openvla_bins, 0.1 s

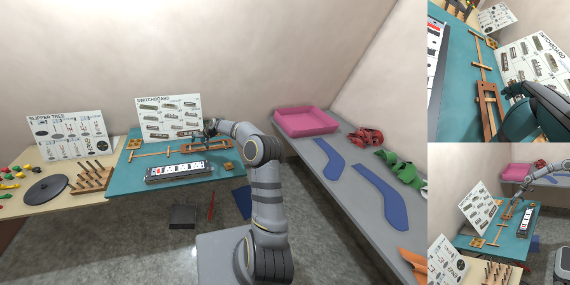R -79 16 833, -2 71 70, -81 -42 40, 81, tips 13 -17 100, 18 95 101, 3 96 102. Base. Head -10 44. Camera 695, 0 -72 -69

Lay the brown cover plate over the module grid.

133 124 141 128 149 148 255 128 128 128 128 128 128 128 128 128 128 128 128 128 128
